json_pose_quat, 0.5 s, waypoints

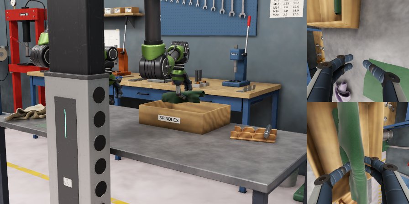R 486 -123 167, 54 0 -84, 84 1 54, 22, tips 0 -21 145, 12 19 147, -12 18 147. L 315 195 135, 48 0 -88, -88 0 -48, 23, tips 0 20 146, 12 -19 147, -12 -20 146. Base. Camera -1127 -1137 458, 79 59 -17, 60 -80 0
{"right": {"position": [0.486, -0.123, 0.167], "rotation": [0.202, 0.676, 0.680, 0.200], "gripper": 0.022, "thumb": [0.000, -0.021, 0.145], "index": [0.012, 0.019, 0.147], "middle": [-0.012, 0.018, 0.147]}, "left": {"position": [0.315, 0.195, 0.135], "rotation": [0.175, -0.683, 0.686, -0.177], "gripper": 0.023, "thumb": [0.000, 0.020, 0.146], "index": [0.012, -0.019, 0.147], "middle": [-0.012, -0.020, 0.146]}, "base": [0.000, 0.000, 0.000]}

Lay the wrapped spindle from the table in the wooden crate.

{"right": {"position": [0.582, -0.100, 0.127], "rotation": [0.186, 0.674, 0.690, 0.191], "gripper": 0.008, "thumb": [0.000, 0.010, 0.129], "index": [0.012, -0.007, 0.136], "middle": [-0.012, -0.009, 0.135]}, "left": {"rotation": [0.175, -0.684, 0.685, -0.180], "gripper": 0.024, "thumb": [0.000, 0.021, 0.146], "middle": [-0.012, -0.019, 0.147]}, "base": [0.000, -0.001, 0.000]}
